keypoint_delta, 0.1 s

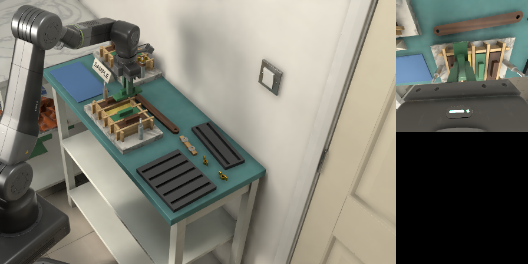R -170 1116 1463, 0 100 0, 60 0 -80, 15. Base. Camera 1234, 5 66 75, 100 -7 0

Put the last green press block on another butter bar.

R482508474503499493494499505 B500500500
